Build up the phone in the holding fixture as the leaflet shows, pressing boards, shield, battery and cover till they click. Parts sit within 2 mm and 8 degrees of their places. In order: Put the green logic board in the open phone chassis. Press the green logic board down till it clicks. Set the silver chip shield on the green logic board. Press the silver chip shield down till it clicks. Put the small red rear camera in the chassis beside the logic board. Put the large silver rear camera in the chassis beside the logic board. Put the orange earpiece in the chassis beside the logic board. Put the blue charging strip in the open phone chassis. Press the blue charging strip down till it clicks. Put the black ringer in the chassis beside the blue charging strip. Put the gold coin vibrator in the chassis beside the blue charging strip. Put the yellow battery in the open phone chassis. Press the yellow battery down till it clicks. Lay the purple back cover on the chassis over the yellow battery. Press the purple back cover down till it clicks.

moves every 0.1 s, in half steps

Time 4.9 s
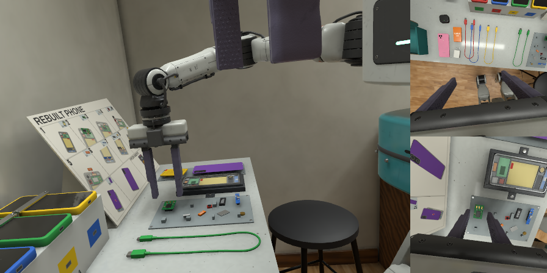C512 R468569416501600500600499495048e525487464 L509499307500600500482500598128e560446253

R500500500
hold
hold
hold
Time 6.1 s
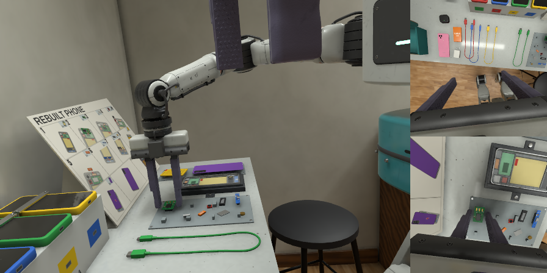C512 R468575416500600500600500495040e524490463 L509499307500600500482500598128e560446253

R500500500499500501484
hold
R500500500500500500500
hold
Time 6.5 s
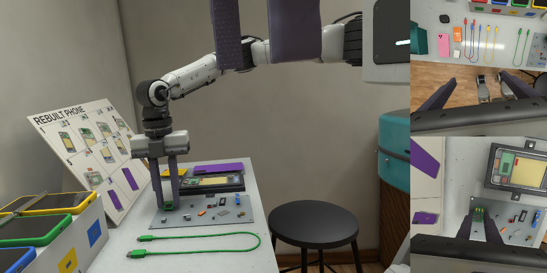C512 R468575416500600500600500495027e524490463 L509499307500600500482500598128e560446253

hold
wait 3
R500484500
R503468506e506482506
R514462531
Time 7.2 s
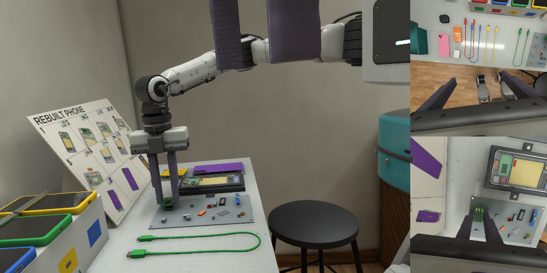C512 R468571417500600500600500495027e525488464 L509499307500600500482500598128e560445253

R526468561
R534480584
R538490594
R539500595
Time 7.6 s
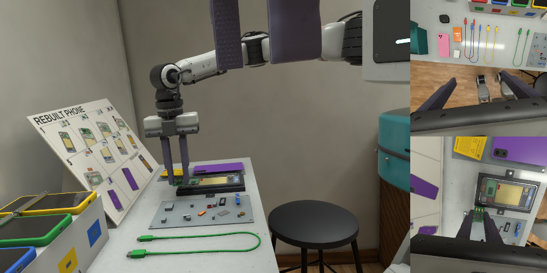C512 R475566433499600500600501495027e537487475 L509499307500600500482500598128e560445253

R537510590
R526516567
R515516541
R508510520
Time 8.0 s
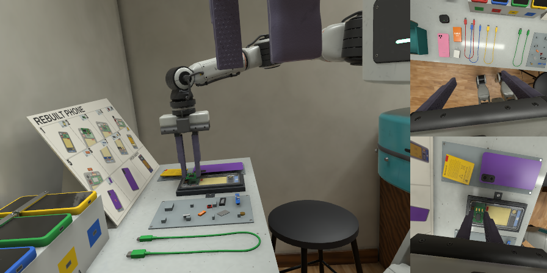C512 R481569448500600500600500495027e547490482 L509499307500600500482500598128e560445253

hold
hold
hold
R499508499
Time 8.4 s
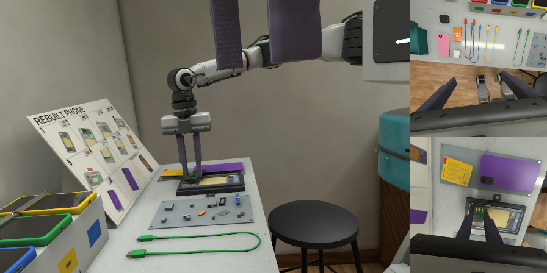C512 R481570449500600500600500495027e548490483 L509499307500600500482500598128e560445253

R499516499
R500516500
R500510500500500500510
R500504500500500500504
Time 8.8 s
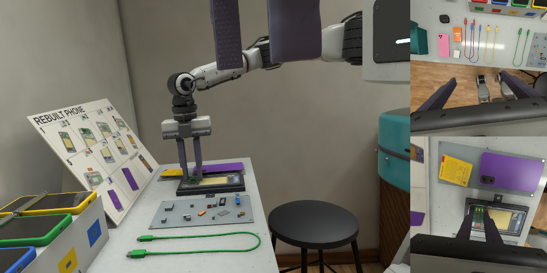C512 R481572449500600500600500495027e547490482 L509499307500600500482500598128e560445253

hold
hold
hold
hold
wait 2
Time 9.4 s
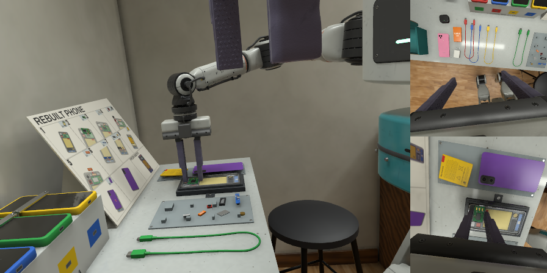C512 R481572449500600500600500495031e547490482 L509499307500600500482500598128e560445253

R500494500
R500490500
R500490500
hold
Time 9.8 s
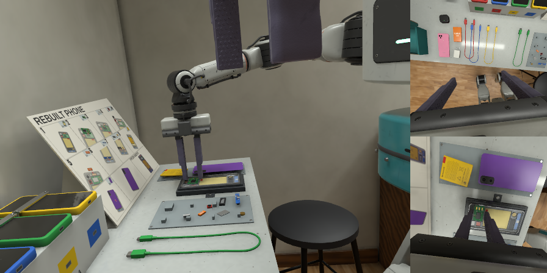C512 R481571449500600500600500495031e548490482 L509499307500600500482500598128e560445253

hold
R500500500500500500469
hold
hold
hold
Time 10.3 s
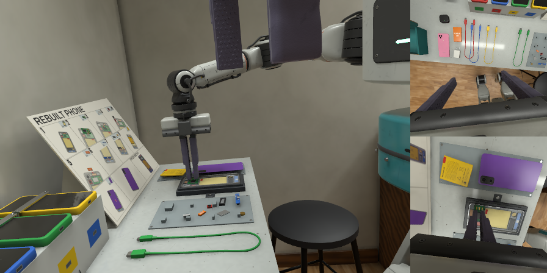C512 R481571449500600500600500495000e548490482 L509499307500600500482500598128e560445253

hold
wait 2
R500506500
R500512500
R500516500
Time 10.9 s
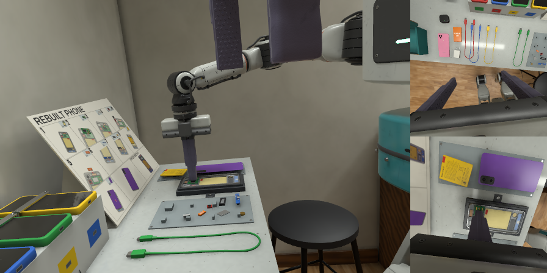C512 R481572449500600500600500495000e547490482 L509499307500600500482500598128e560445253

R500516500
R501522501
R501528501
R501530501
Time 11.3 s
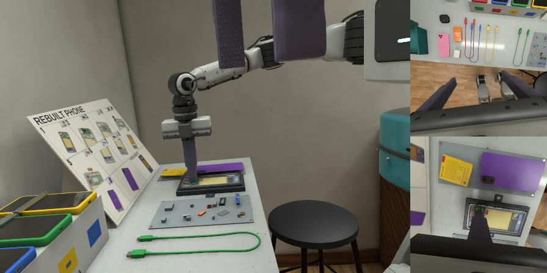C512 R481572449499600500600501495000e547491482 L510499307500600500482500598128e560445253

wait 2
R501534501
R501536501
R501536501
hold
R501536501
hold
R501530501
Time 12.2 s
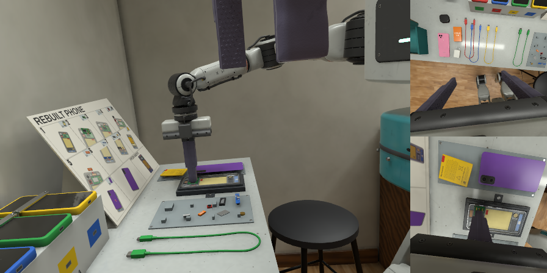C512 R481573449499600500600501494000e547491482 L510499306500600500482500598128e560445253

R501504501e501494499
R504478496500502500528e504488501
R513464468500516500500
R525466437500532500500
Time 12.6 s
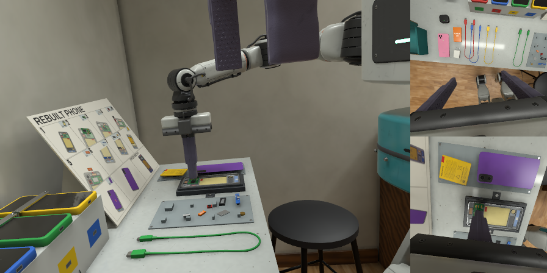C512 R482570448500600500600500492000e547489482 L509499307500600500482500598128e560445253

R534480411500546500500
R543492395500554500500
R547500388500556500500
R546504386499556499500e454488470
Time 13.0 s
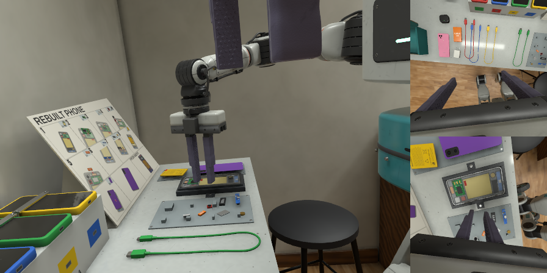C512 R492566424499600501588501453028e542488479 L510499307500600500482500598128e560445253

R543512397499556499500e450486462
R535518413499556499500e453494462
R525520440497546500500
R515518463497532500500
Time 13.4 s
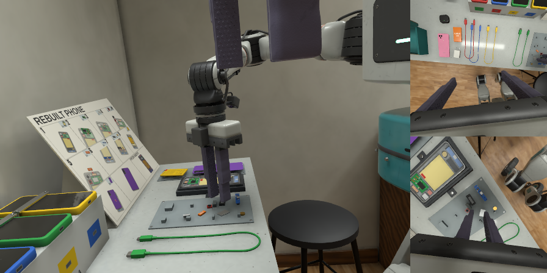C512 R500569405500600500564500423028e532486471 L509499307500600500482500598128e560445253

R507510482500518500500
R502502493500506500500
hold
hold
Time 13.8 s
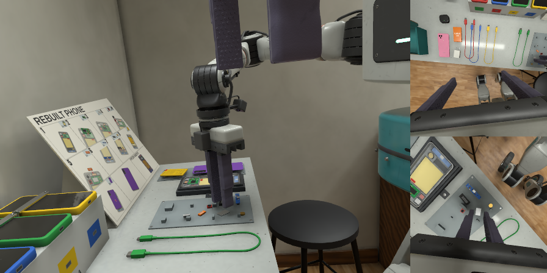C512 R501571403500600501557500418028e531487470 L509499307500600500482500598128e560445253

hold
hold
R499516501
R499530501
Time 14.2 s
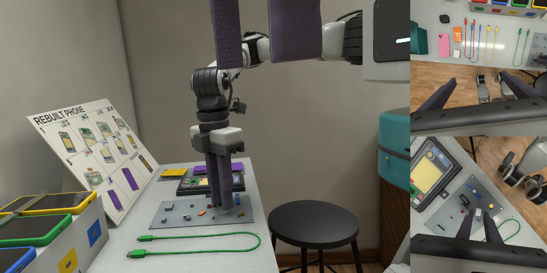C512 R500573403500600500557500418028e530487470 L510499307500600500482500598128e560445253

R500528500
R501518499
R500512500
R500508500
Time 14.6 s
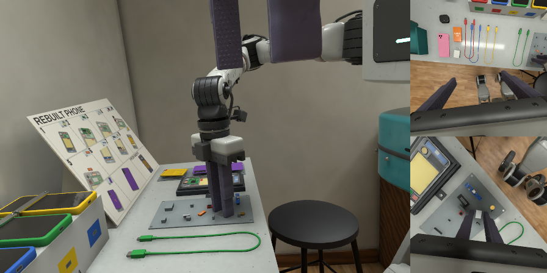C512 R500577403500600500558500418028e530489469 L509499307500600500482500598128e560445253

R500504500
hold
R500502500500500500485
hold
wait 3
